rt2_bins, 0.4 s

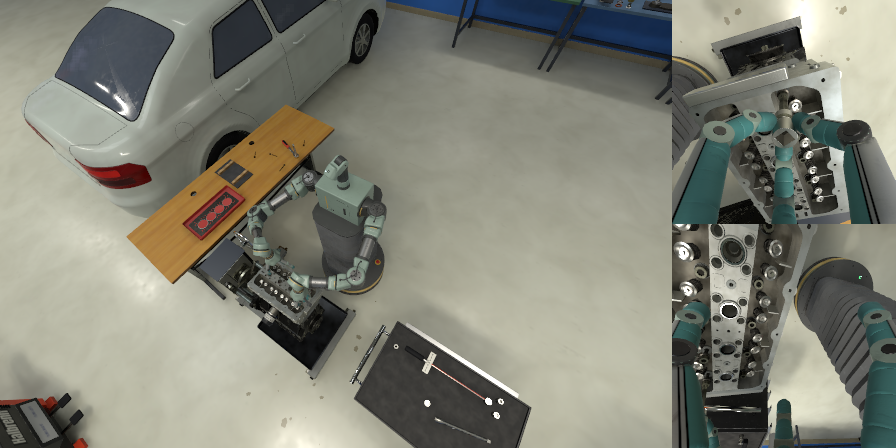R 504 -150 1031, -13 9 -99, -95 27 15, 142, tips 0 -82 147, 71 41 147, -71 41 146. L 610 72 1002, 19 -1 -98, 96 23 18, 17, tips 0 17 146, 15 -8 146, -14 -8 145. Base. Camera 759 556 2515, -37 -33 -87, -55 83 -9

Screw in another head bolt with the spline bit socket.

0 128 128 128 128 128 128 0 128 128 128 128 128 128 128 128 128 128 128 126 130 128 106 251 128 128 128 128 128 128 128 128 128 128 128 128
